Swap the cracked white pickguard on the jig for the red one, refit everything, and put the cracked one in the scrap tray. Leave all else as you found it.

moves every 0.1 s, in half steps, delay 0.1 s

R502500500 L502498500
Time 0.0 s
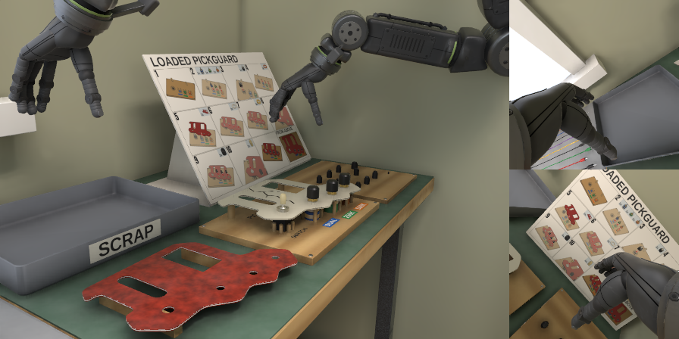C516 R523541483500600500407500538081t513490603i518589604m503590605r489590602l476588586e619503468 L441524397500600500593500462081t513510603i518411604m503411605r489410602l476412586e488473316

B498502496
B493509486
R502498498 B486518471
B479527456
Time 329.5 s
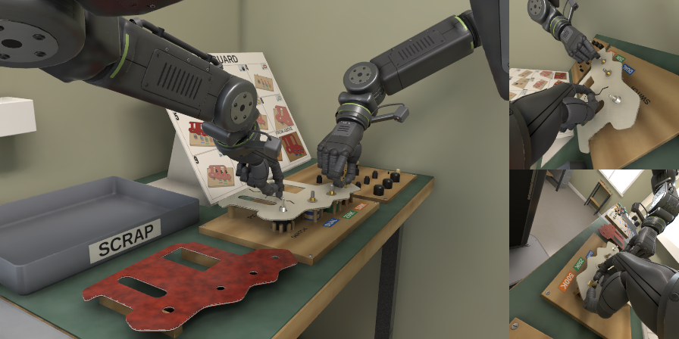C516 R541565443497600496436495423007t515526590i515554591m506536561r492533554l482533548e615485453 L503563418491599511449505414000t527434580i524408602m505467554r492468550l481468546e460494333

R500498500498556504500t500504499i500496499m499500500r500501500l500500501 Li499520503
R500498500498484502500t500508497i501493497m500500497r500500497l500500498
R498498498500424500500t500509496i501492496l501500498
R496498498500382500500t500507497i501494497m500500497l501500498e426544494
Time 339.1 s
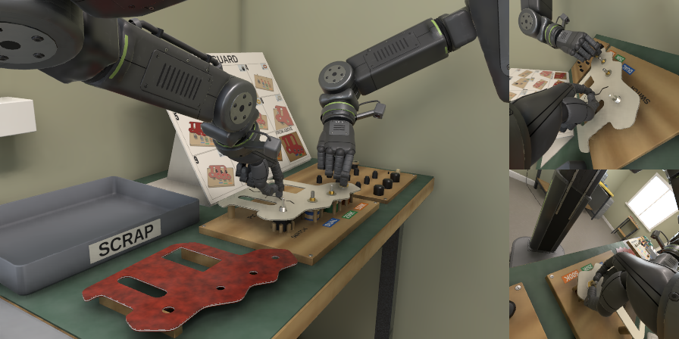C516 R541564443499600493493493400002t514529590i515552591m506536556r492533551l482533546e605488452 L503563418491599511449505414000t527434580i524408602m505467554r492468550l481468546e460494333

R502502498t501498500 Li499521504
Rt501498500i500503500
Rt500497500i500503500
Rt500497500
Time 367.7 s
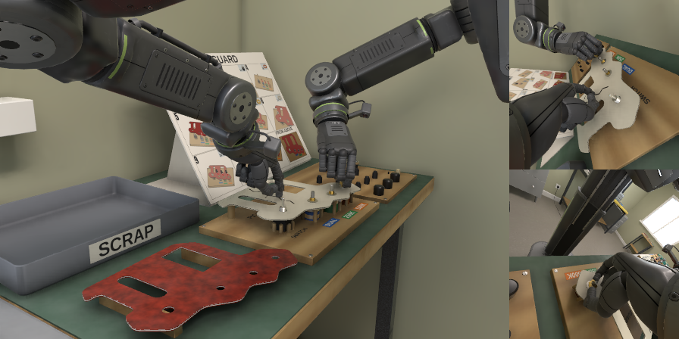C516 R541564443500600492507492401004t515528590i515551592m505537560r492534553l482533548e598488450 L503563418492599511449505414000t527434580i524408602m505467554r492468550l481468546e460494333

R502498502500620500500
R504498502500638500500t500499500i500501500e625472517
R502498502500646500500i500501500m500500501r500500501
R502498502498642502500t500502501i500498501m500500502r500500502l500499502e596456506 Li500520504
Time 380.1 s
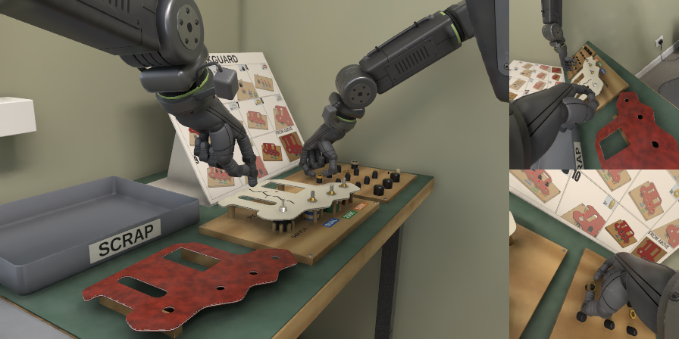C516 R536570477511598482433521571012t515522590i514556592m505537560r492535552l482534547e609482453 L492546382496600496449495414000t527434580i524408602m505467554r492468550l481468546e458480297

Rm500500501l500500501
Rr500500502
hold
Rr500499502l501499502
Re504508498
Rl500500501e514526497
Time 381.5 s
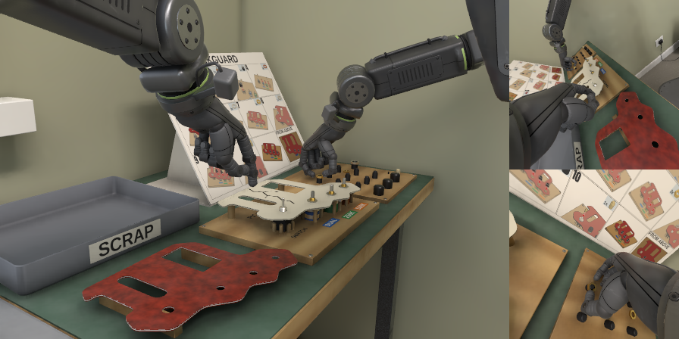C516 R535570477511598482433521571012t515522590i514556592m505537562r492533556l483533550e616497450 L492546382496600496449495414000t527434580i524408602m505467554r492468550l481468546e458480297

hold
hold
hold
R502490498t499499500i499502500
R502478498
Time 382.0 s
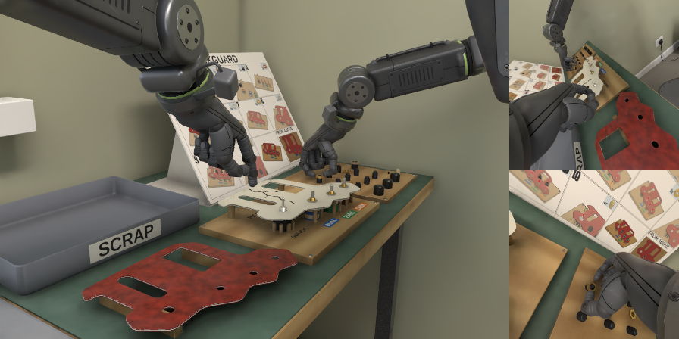C516 R536570477511598482433521571012t515522590i514557592m505537562r492533556l483533550e617500449 L492546382496600496449495414000t527434580i524408602m505467554r492468550l481468546e458480297

R502460496502496502500i500501500
R501446490504492504500
R496436465507486507500
R490432437509482509500
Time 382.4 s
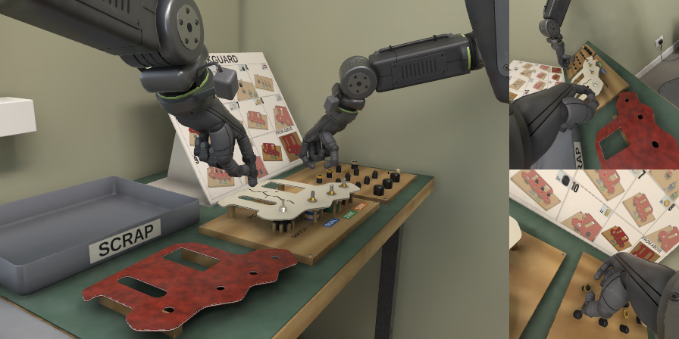C516 R536565477510598483431519570014t514521590i514558592m505537562r492533556l483533550e618498450 L492546382496600496449495414000t527434580i524408602m505467554r492468550l481468546e458480297

R484438402509480509500
R479448377511478511500
R476464361511476511500
R473476350511476511500
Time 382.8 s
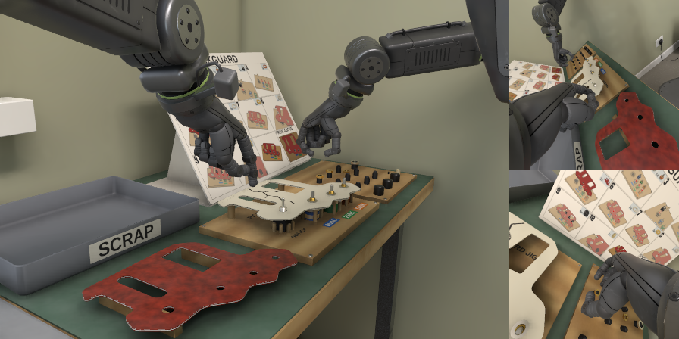C516 R533556463506599490423511563014t514521590i514558592m505537562r492533556l483533550e623496450 L492546382496600496449495414000t527434580i524408602m505467554r492468550l481468546e458480297

R474488348511476511500
R474496348511476511500
R477508357509476511500e467534489
R479516371509478511500e463536486
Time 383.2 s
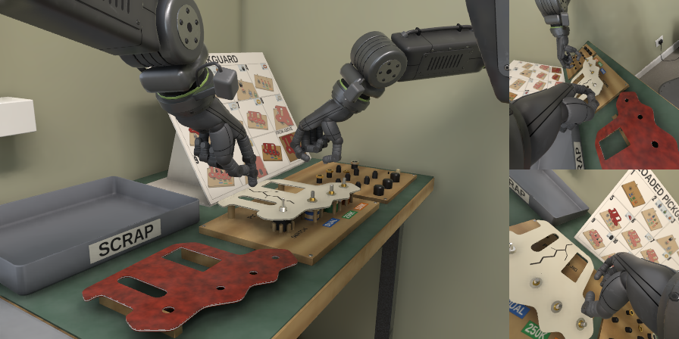C516 R529554443502600496416504555014t514521590i514558592m505537562r492533556l483533550e621500449 L492546382496600496449495414000t527434580i524408602m505467554r492468550l481468546e458480297

R484528400507480511500
R489538431507482509500
R494540459
R500538480
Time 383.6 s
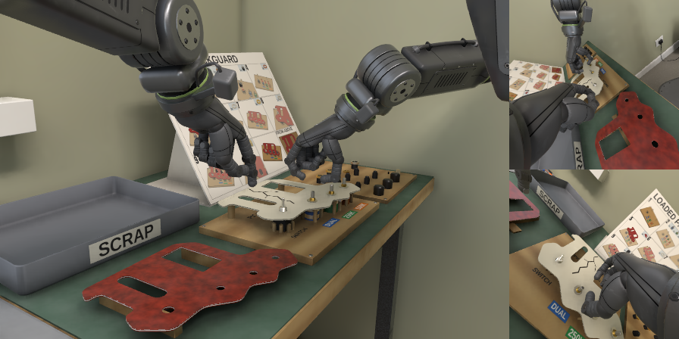C516 R525558425496600501410496544014t514521590i514558592m505537562r492533556l483533550e617505447 L492546382496600496449495414000t527434580i524408602m505467554r492468550l481468546e458480297

R501528492
R502520496
hold
hold
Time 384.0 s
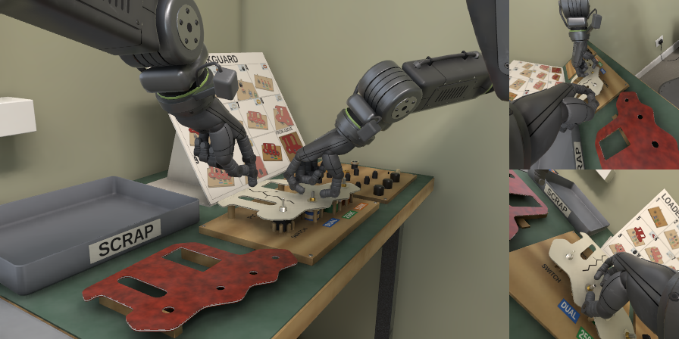C516 R525563423496600501410495542014t514521590i514558592m505537562r492533556l483533550e616508446 L492546382496600496449495414000t527434580i524408602m505467554r492468550l481468546e458480297

R502502500
hold
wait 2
R502504500
R504508500
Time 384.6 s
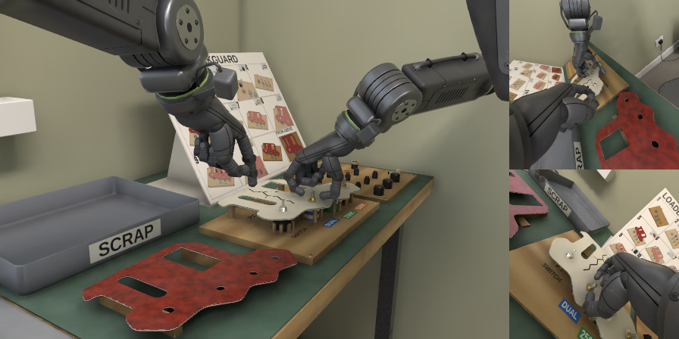C516 R525563424496600501410495542014t514521590i514558592m505537562r492533556l483533550e616509446 L492546382496600496449495414000t527434580i524408602m505467554r492468550l481468546e458480297

R504510500
R504508500
hold
R502502500
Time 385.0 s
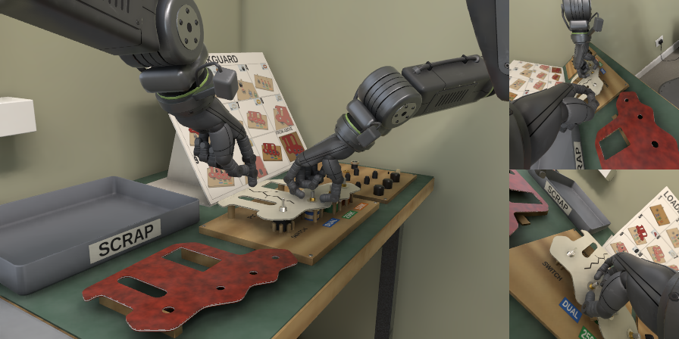C516 R525565424496600501410495542014t514521590i514558592m505537562r492533556l483533550e617509445 L492546382496600496449495414000t527434580i524408602m505467554r492468550l481468546e458480297

hold
Rt501505501i501495500
hold
Rt500504500i500495500
Rt500502500i500495500
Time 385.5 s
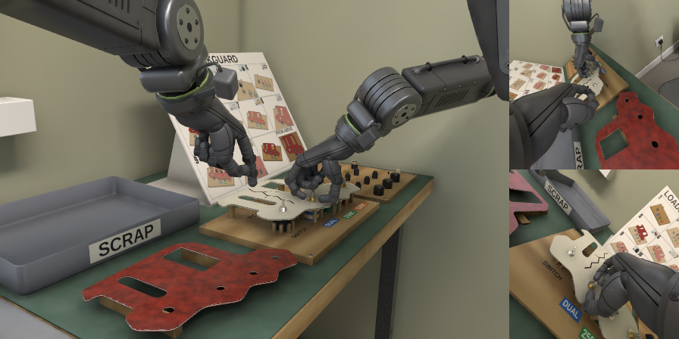C516 R525565424496600501410495542009t515524591i515554592m505537562r492533556l483533550e617509445 L492546382496600496449495414000t527434580i524408602m505467554r492468550l481468546e458480297

Ri500495500
Rt500502500i501495500
Rt500499500i500499500
Rt500501499i500498498r500500499l500500499
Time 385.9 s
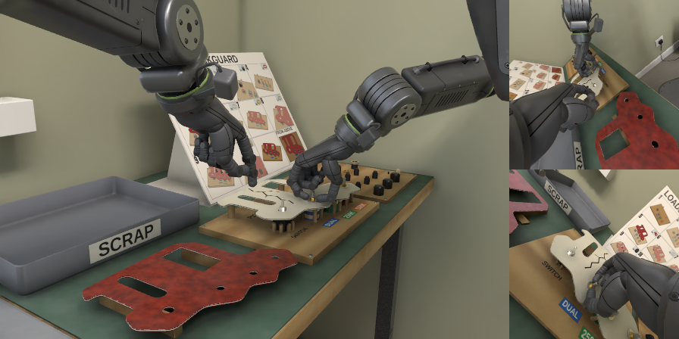C516 R525565424496600501410495542005t514526591i515550592m506537562r492533556l483533550e617509445 L492546382496600496449495414000t527434580i524408602m505467554r492468550l481468546e457480298

Rt500503498i500496497m500500497r500500497l500500498
Ri501496498
Rt501504499i501495498r500500497l500500498
Rm500500497l500500498
